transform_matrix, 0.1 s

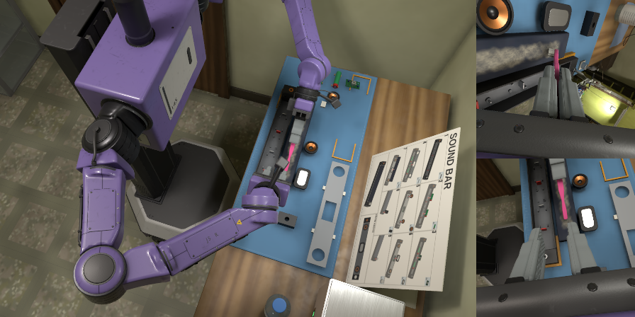R 426 -130 195, 0 72 -69, 100 0 0, 30. L 443 40 103, 0 -77 -64, 0 -64 77, 6. Base. Camera 486 -544 1160, -16 40 -90, 95 31 -2
right matrix: -0.001 1.000 0.002 0.426 0.692 -0.001 0.722 -0.130 0.722 0.002 -0.692 0.195; gripper: 0.030
left matrix: 1.000 -0.001 -0.003 0.443 -0.003 -0.643 -0.766 0.040 -0.001 0.766 -0.643 0.103; gripper: 0.006
base: 0.000 0.000 0.000

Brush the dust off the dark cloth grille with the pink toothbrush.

right matrix: -0.001 1.000 0.002 0.427 0.692 -0.001 0.722 -0.129 0.722 0.002 -0.692 0.195
left matrix: 1.000 0.001 -0.001 0.444 -0.001 -0.659 -0.752 0.064 -0.002 0.752 -0.659 0.101; gripper: 0.000
base: 0.000 0.000 0.001
